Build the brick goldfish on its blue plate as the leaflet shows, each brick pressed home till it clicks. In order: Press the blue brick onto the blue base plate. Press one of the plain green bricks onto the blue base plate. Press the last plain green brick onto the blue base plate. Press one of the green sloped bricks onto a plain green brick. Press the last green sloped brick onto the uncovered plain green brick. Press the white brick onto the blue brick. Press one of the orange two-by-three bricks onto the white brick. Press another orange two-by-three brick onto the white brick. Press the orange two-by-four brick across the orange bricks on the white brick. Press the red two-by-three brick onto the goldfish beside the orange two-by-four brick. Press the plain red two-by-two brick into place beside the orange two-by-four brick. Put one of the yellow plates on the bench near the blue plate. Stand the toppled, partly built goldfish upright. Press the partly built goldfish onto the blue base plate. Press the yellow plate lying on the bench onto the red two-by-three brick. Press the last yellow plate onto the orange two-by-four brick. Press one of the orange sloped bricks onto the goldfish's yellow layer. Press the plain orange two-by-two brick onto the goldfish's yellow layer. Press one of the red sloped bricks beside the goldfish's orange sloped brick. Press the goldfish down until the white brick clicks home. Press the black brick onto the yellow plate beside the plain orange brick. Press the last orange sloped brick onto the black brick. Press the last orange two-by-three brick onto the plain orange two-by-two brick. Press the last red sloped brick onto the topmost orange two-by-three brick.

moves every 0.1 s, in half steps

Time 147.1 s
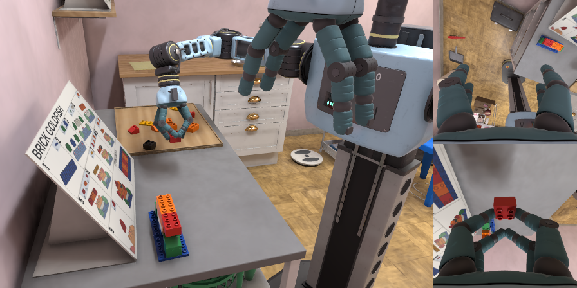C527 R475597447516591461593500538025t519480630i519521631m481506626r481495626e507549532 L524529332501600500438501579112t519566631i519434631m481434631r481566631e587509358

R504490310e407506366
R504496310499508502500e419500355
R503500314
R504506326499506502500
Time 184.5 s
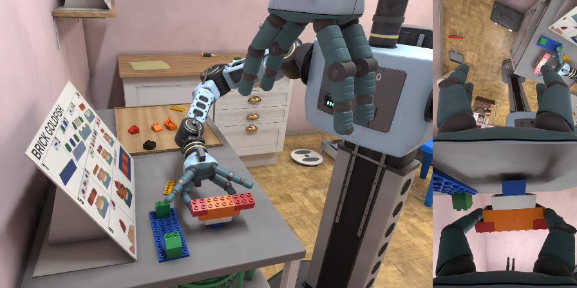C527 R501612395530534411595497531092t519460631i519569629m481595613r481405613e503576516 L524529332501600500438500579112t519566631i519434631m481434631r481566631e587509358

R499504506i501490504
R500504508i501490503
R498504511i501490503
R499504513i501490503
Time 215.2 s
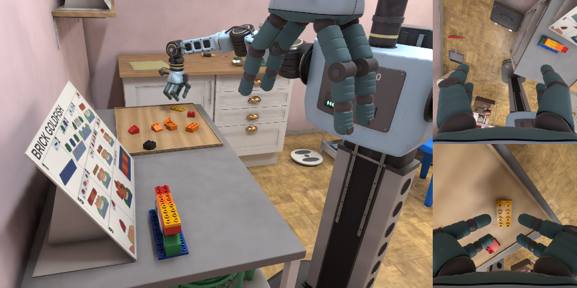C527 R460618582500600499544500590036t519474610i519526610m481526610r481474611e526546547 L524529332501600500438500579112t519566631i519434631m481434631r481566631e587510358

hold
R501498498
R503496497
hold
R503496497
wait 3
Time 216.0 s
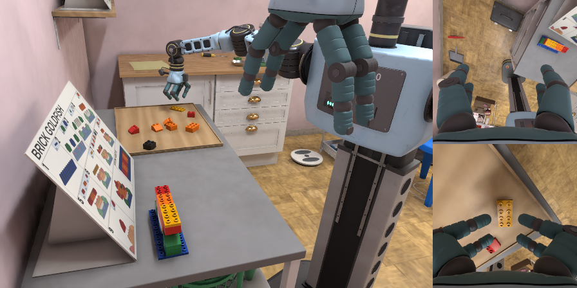C527 R460617581500600499544500590036t519474610i519526610m481526610r481474611e526546547 L524529332501600500438500579112t519566631i519434631m481434631r481566631e587510358

R503528497
R503554497
R503568497
R502562500
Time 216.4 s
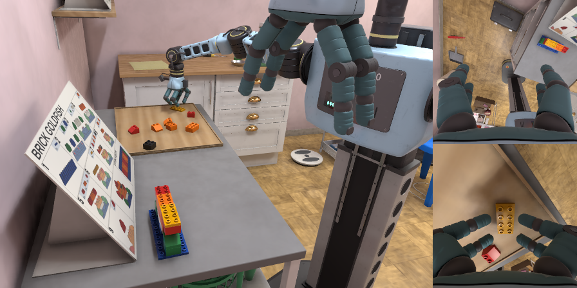C527 R460625581500600499544501590036t519474610i519526610m481526610r481474611e525547546 L524529332501600500438500579112t519566631i519434631m481434631r481566631e587510358

R502544500
R504526499
R504512499
hold
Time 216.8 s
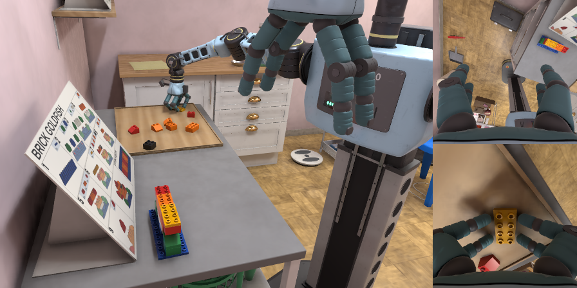C527 R460630581500600499544501590036t519474610i519526610m481526610r481474611e522549545 L524529332501600500438500579112t519566631i519434631m481434631r481566631e587510358

hold
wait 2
Rt500511499i500489499m500489499r500510499
hold
hold
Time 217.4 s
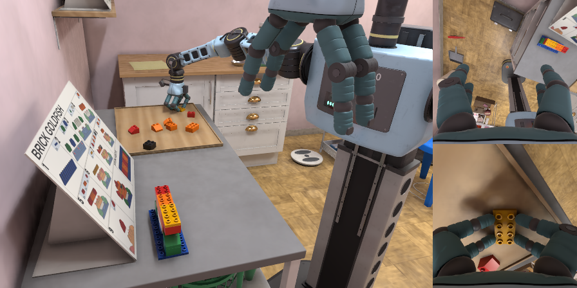C527 R460630581500600499544500590024t519480610i519521610m481521610r481479610e522549545 L524529332501600500438500579112t519566631i519434631m481434631r481566631e587510358

Rt500501498i500498498m500498498r500502498
Rt500502497i500496496m500496496r500503496
Rr500504496
hold
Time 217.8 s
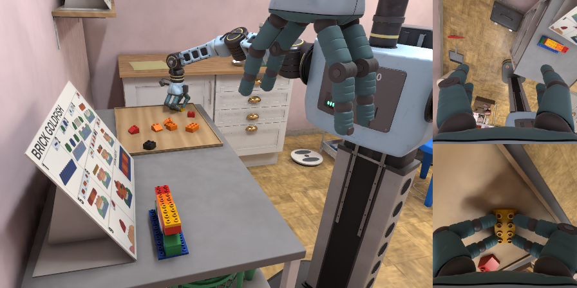C527 R460629581500600499544501590020t519482608i519518608m481518608r481482608e522549545 L524529332501600500438500579112t519566631i519434631m481434631r481566631e586510358

Rt500503499i500496498m500496498r500504498
Ri500495498m500495498r500505498
Rt500504499
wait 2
R504500499
R504498499
R504494499
R503488497
R505474485500502500500e520494514
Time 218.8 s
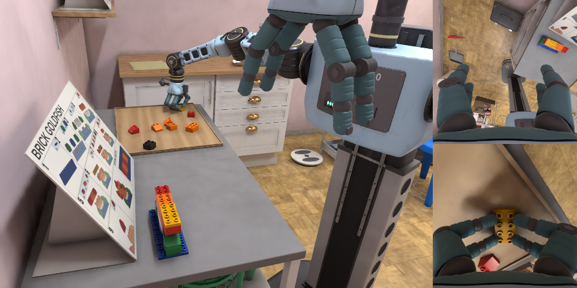C527 R460629581500600500544500590020t519482609i519518608m481518608r481482608e523549545 L524529332501600500438501579112t519566631i519434631m481434631r481566631e587510358

R506460466500504500500e535488518
R509450426500510500500
R513450382500514500500
R515454346500518500500
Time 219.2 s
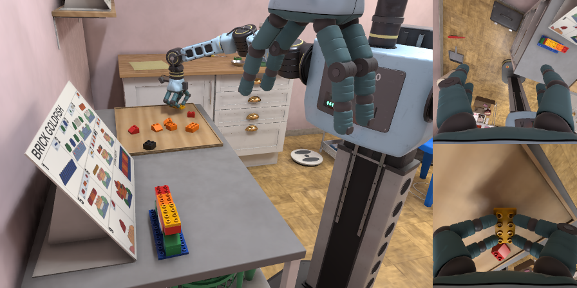C527 R461623572500600500547500588020t519482609i519518609m481518609r481482608e530545549 L524529332501600500438500579112t519566631i519434631m481434631r481566631e586510358

R518458325500520500500e547470516
R520462316498522500500e531478509
R520466314498522500500e513486503
R520470313498524500500e498492499
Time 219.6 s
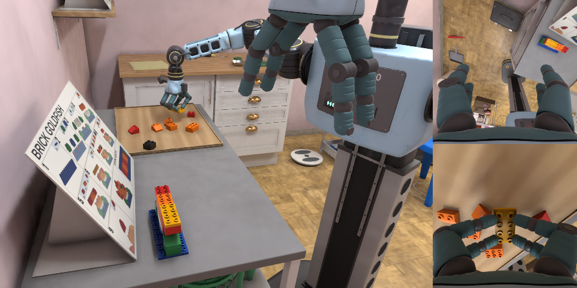C527 R463617545499600501557500582020t519482609i519518609m481518609r481482608e537541551 L524529332501600500438500579112t519566631i519434631m481434631r481566631e586510358

R520472313498524499500e475500491
R521472310498524499500e464504488
R521474310498522499500e448514481
R521474310498522499500
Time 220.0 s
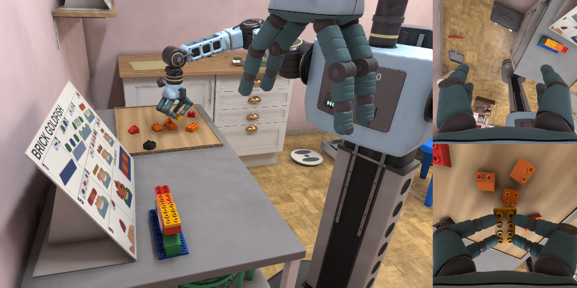C527 R465613517499600501567500575020t519482609i519518609m481518609r481482608e533541549 L524529332501600500438500579112t519566631i519434631m481434631r481566631e587510358

R519476311498522499500
R520476313498522499500
R520478313498522500500
R521478312498522500500
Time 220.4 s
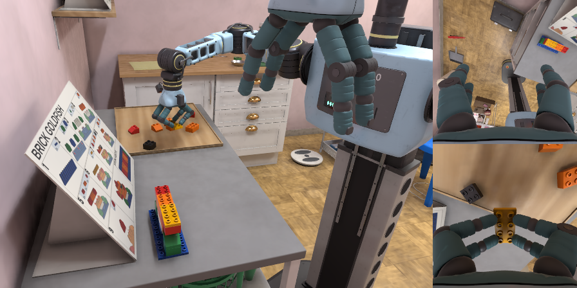C527 R467609488500600501575500566020t519482609i519518609m481518609r481482608e520545543 L524529332501600500438501579112t519566631i519434631m481434631r481566631e586510358

R521478312498522500500
R520480313498524500500
R520480313498524500500e399540378
R520480313498522500500e408534363
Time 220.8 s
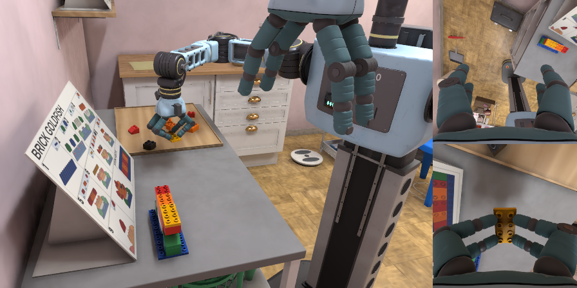C527 R470607459500600501583500556020t519482609i519518609m481518609r481482608e504552528 L524529332501600500438501579112t519566631i519434631m481434631r481566631e587510358

R520480313498522500500e419526349
R519482313498522500500e431516338
R519484313499522502500e447514330 Le497502503
R519486313499522502500e464512321
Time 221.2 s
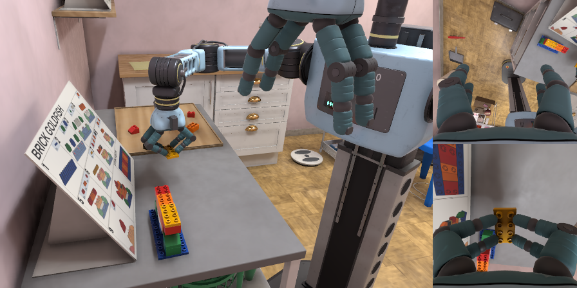C527 R472604430500600500589500546020t519482609i519518609m481518609r481482608e492555504 L524529332501600500438500579112t519566631i519434631m481434631r481566631e587510358

R518488317499522502500e481502322
R519494329499522502500e497500332 Le496502501
R518498348499520502500
R513504382499514502500
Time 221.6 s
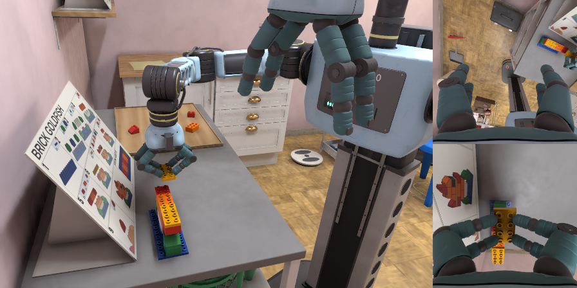C527 R475603403500600501593500536020t519482609i519518609m481518609r481482608e490555478 L524529331501600500438500579112t519566631i519434631m481434631r481566631e587509358

R511508415499510502500
R505508454
hold
R501502494
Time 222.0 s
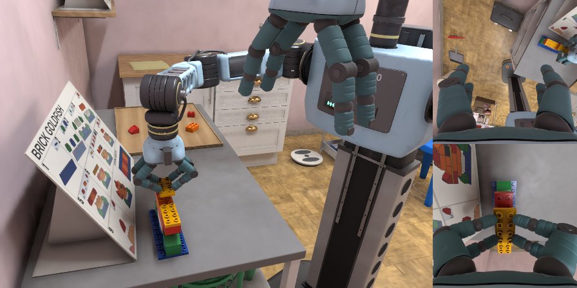C527 R476604392499600501595500532020t519482609i519518609m481518609r481482608e492555467 L524529331501600500438500579112t519566631i519434631m481434631r481566631e587509358

hold
R500500500498500500500
hold
R502502501
R500510502
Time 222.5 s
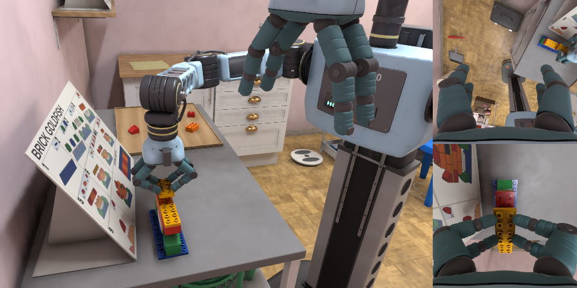C527 R476604392499600500595501531020t519482609i519518609m481518609r481482608e492555467 L524529331501600500438500579112t519566631i519434631m481434631r481566631e587509358

R501522504
R500526502
R500528502
R502522501
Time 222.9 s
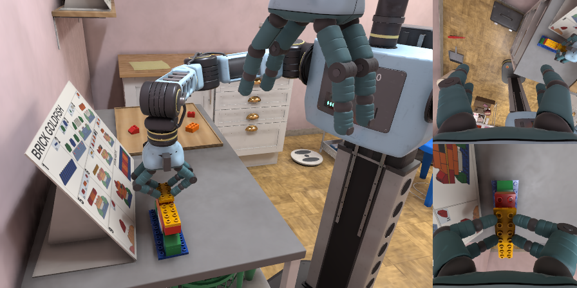C527 R475608392499600500595501531020t519482609i519518609m481518609r481482608e492557467 L524529331501600500438500579112t519566631i519434631m481434631r481566631e587509358

R502516501498500499500
hold
hold
hold
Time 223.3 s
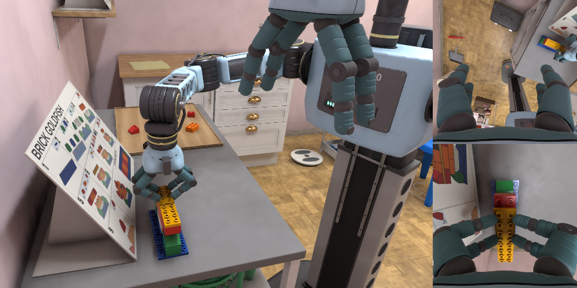C527 R475610392500600499595500531020t519482609i519518608m481518609r481482608e492558468 L524529331500600500438500579112t519566631i519434631m481434631r481566631e587509358

hold
R502508500495500497500
R501514498491500496500
R501518496496500499500
R503522495502500501500
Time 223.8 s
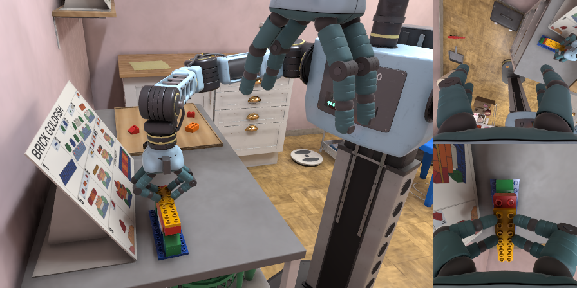C527 R475610392501600496595500532020t519482608i519519608m481518608r481482608e492558469 L524529332500600500438500579112t519566631i519434631m481434631r481566631e587509358

R501526496509500502500t500504498m500494497r500504499
R503528495511500504500
R501526496t500503499r500505498
hold
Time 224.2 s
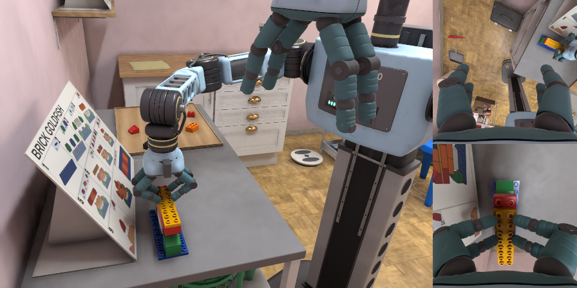C527 R475611392499600500595501532020t519483608i519518607m481518607r481482608e493558466 L525529332500600500438500579112t519566631i519434631m481434631r481566631e587509358

R501516498502500500500
R502508500500500498500i500496499m500496499r500504499
R502502500
R502500500
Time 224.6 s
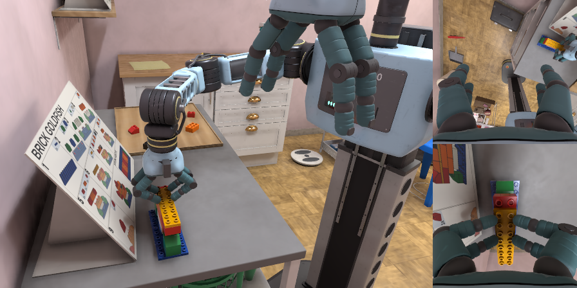C527 R475611392500600500595500532020t519483608i519519607m481519608r481482608e493558466 L524529332501600500438500579112t519566631i519434631m481434631r481566631e586510358

hold
hold
R504500501
hold
R502500501
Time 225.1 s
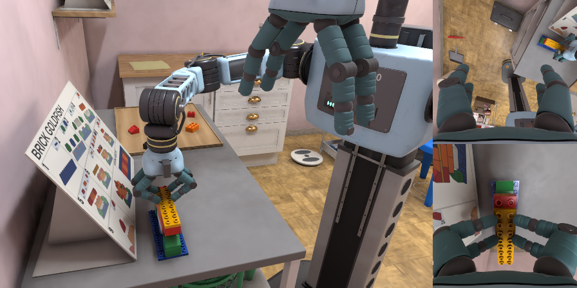C527 R475610392500600500595500532020t519483608i519518608m481518608r481482608e493558466 L524529331501600500438500579112t519566631i519434631m481434631r481566631e587509358

Ri500494498m500494498r500505498
Ri500495498m500495498
R502500501t500499500i500498499m500498499r500501499
R502498501t500494502i500504502m500504502r500495502
Rt500491503i500509503m500509503r500491503
R502496501t500490503m500510503r500490503
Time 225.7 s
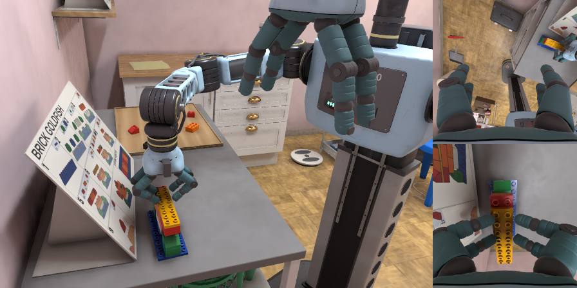C527 R476610392500600500595500532029t519478610i519523610m481523610r481477610e493558467 L524529331500600500438500579112t519566631i519434631m481434631r481566631e587509358

R500490502t500491503i500506502m500507502r500491503
R500482502t500493503i500503501m500503501r500493502
R500464502t500498501r500498501
R502454501t500500499r500500499
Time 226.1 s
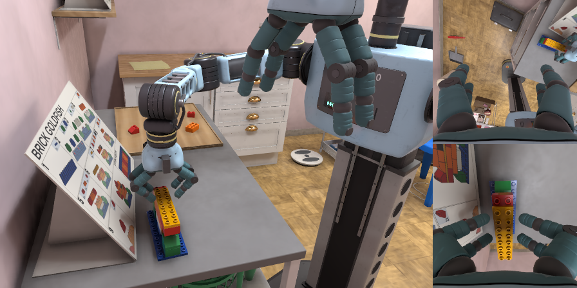C527 R475607392500600500595500532039t519472612i519527611m481527612r481472612e492557467 L524529331501600500438500579112t519566631i519434631m481434631r481566631e587509358

R504460501t500501499r500500499
hold
hold
hold
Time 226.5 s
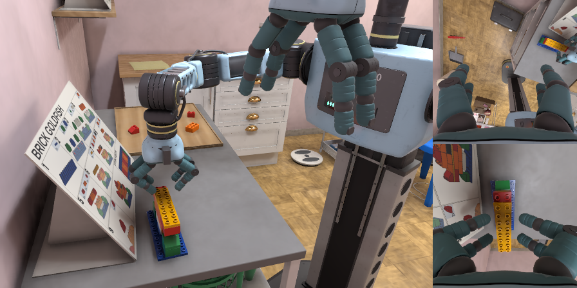C527 R475603392500600500595500532038t519473612i519527612m481527612r481473611e492555467 L524529331500600500438500579112t519566631i519434631m481434631r481566631e587509358

hold
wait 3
R501500504
hold
hold
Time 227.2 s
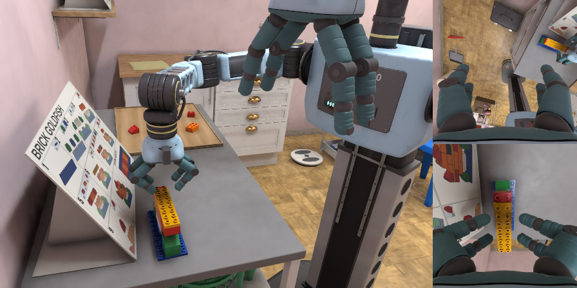C527 R475603392500600500595500532038t519473612i519527612m481527612r481473611e492555467 L524529331501600500438500579112t519566631i519434631m481434631r481566631e587509358

hold
hold
Rt500498503i500502503m500502503r500498503
Rt500490511i500510511m500510511r500489511
Rt500477518i500524518m500524518r500476518
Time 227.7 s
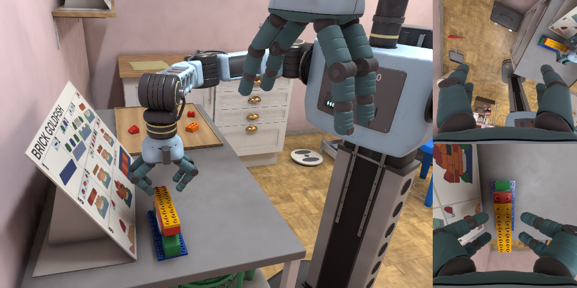C527 R475603392500600500595500532051t519466619i519533618m481533619r481467618e492555467 L524529331501600500438500579112t519566631i519434631m481434631r481566631e587509358

Rt500469515i500532516m500532516r500468516
Rt500475508i500527509m500527509r500473509
Ri500518503m500517503r500483503
Rt500493500m500508500
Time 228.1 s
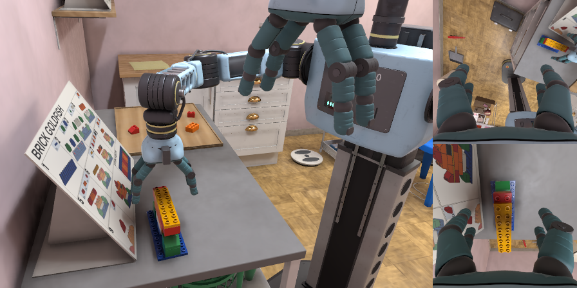C527 R475603392500600500595500532112t519437631i519564631m481564631r481436631e492555467 L524529331501600500438500579112t519566631i519434631m481434631r481566631e587509358

Rr500497500
hold
R501494514t500512500i500488500m500488500r500512500
R496486536498498499500
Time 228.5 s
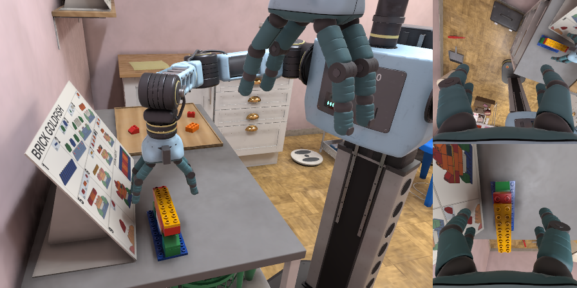C527 R475603393500600500595500532104t519441632i519561632m481560632r481440632e492555467 L524529331501600500438500579112t519566631i519434631m481434631r481566631e587509358

R488478573495494497500t500511500m500489500r500511500
R480478614491488498500t500511499i500491499m500490499r500511499
R473480648491486496500t500511500i500490500m500489500r500511500
R470486669489484496500t500512500i500489500m500489500r500511500
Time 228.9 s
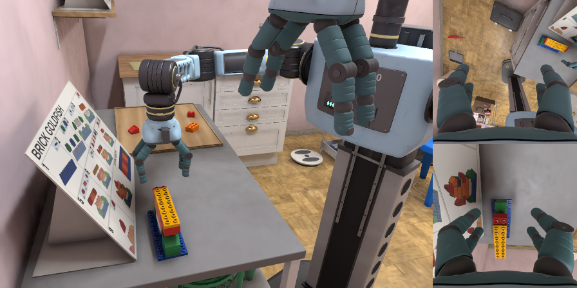C527 R472600409501600496593501537077t519455631i519549631m481547631r481454631e490555482 L524529331501600500438500579112t519566631i519434631m481434631r481566631e587509358

R468490680490482494500t500512500i500489500m500489500r500512500
R467494684490482494500t500512500i500490500m500489500r500512500
R466498687490482494500t500506500i500489500m500489500r500512500
R466500687490482494500t500505500i500489500m500495500r500505500
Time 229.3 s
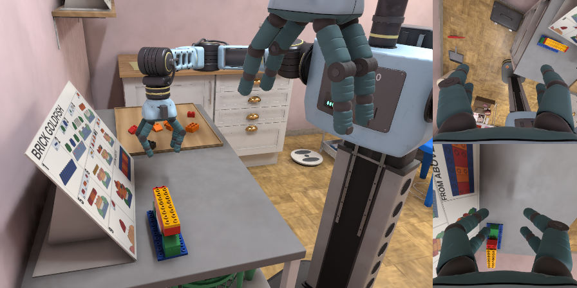C527 R466599437504599490589501545053t519467631i519536632m481535631r481467631e494554509 L524529332501600500438500579112t519566631i519434631m481434631r481566631e587509358

R466502687490482494500t500503500i500496500m500495500r500505500
R466504687490482492500t500501500m500499500r500501500
R465506685492482492500t500504499i500495499m500493499r500507499
R467510684492482494500t500501500i500499500m500499500r500501500
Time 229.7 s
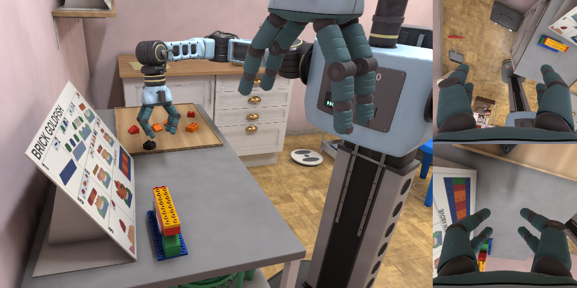C527 R461601465510598485584500554045t519470631i519531631m481530631r481471631e505550530 L524529332501600500438500579112t519566631i519434631m481434631r481566631e587509358

R467512682492482494500t500504500i500494499m500494499r500506499
R467516682490482494500t500499500i500499500m500501500r500499500
R467520682490482494500t500499500m500501500
R467526682492482494500m500501500
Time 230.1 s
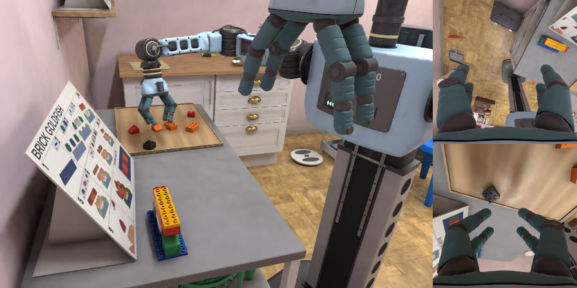C527 R455603493515597480579500562043t519470631i519529631m481530631r481471631e515546539 L524529332501600500438500579112t519566631i519434631m481434631r481566631e587509358

R469530672492482494500
R471538657495484495500
R478542624495488497500r500499500
R486544588498492499500
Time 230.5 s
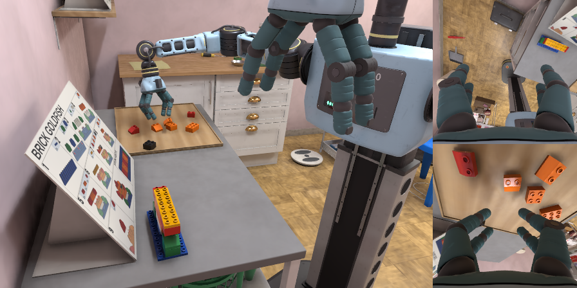C527 R451609517520595477574501568043t519470631i519530631m481530631r481471631e516546540 L524529332501600500438500579112t519566631i519434631m481434631r481566631e587509358

R494536553500494498500
R498522525
R500510510
hold
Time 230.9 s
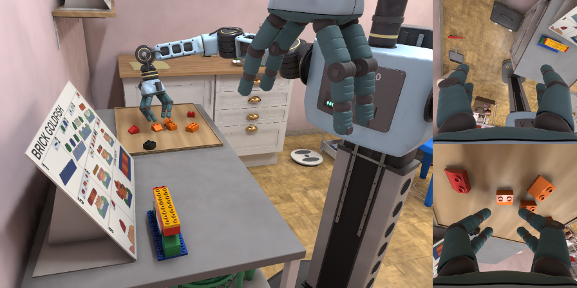C527 R450613522521595478572500569043t519470631i519530631m481530631r481470631e514547539 L524529332501600500438500579112t519566631i519434631m481434631r481566631e587509358

hold
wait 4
R503498497
hold
hold
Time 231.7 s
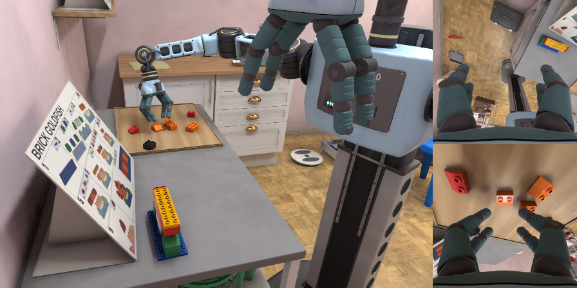C527 R450613521521595478572500569043t519470631i519530631m481530631r481470631e514547539 L524529332501600500438500579112t519566631i519434631m481434631r481566631e587509358

hold
R504514499i500499500m500499500r500501500
R504530499500500502500t500504499i500493499m500494499r500506499
R504542499t500500501i500499500m500499500r500501500
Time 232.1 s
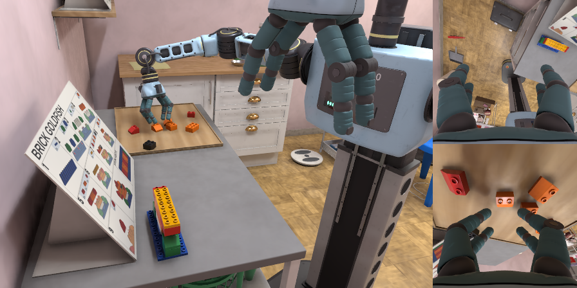C527 R450616521521595478572500569039t519472631i519527631m481527631r481473631e514547539 L524529332501600500438500579112t519566631i519434631m481434631r481566631e587509358

R502544500t500504500i500495499m500495499r500505499
R502534500t500500501i500502500m500501500r500499500
R504522499r500499501
R504510499t500499500m500502501r500498501
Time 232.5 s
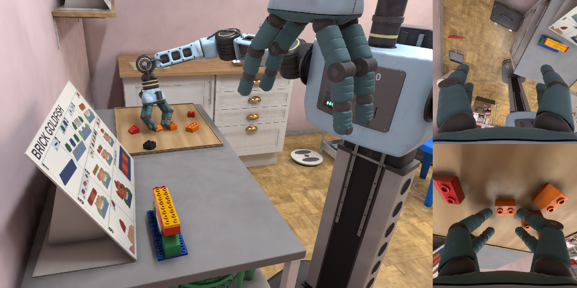C527 R450621521520595478572500569039t519472632i519527631m481527631r481473631e513548538 L524529332501600500438500579112t519566631i519434631m481434631r481566631e587509358

hold
hold
hold
Rt500506500i500495500m500494500r500506500
Rt500512500i500489500m500488500r500512500
